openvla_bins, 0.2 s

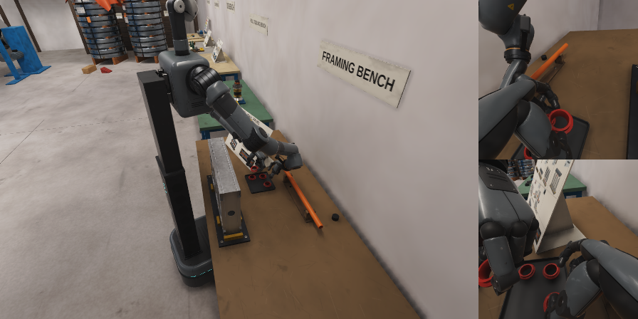R 177 84 1445, -60 66 44, 16 -45 88, 29, tips 17 15 108, 27 77 109, 6 44 75, -13 40 67. L 89 56 1413, -22 93 28, -87 -32 38, 23, tips 18 -19 108, 26 -73 109, 6 -44 67, -13 -41 60. Base. Camera 984, -3 -82 -57

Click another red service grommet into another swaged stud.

120 150 132 135 126 119 76 128 128 128 128 128 128 128 128 128 128 128 128 128 128 128 128 128 128 22 128 128 128 128 128 128 128 128 128 128 128 128 128 128 128
